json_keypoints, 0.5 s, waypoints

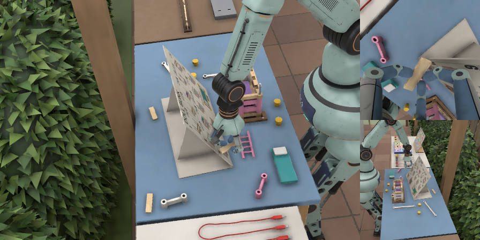R 390 170 124, 1 2 -100, 41 -91 -1, 18, tips 0 -23 132, 11 9 130, -11 9 130. Base. Camera 518 1050 1164, 2 -70 -71, -99 8 -10
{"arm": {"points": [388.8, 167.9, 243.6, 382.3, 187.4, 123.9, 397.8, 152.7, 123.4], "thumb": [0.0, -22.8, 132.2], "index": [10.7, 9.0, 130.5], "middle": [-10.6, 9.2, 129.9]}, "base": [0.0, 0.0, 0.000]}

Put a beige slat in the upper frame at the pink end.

{"arm": {"points": [347.9, 48.3, 277.1, 345.0, 61.7, 157.4, 351.0, 39.6, 156.9], "thumb": [0.0, -17.4, 129.2], "index": [10.3, 5.0, 129.0], "middle": [-9.4, 5.1, 128.5]}, "base": [-0.1, 0.0, 0.000]}
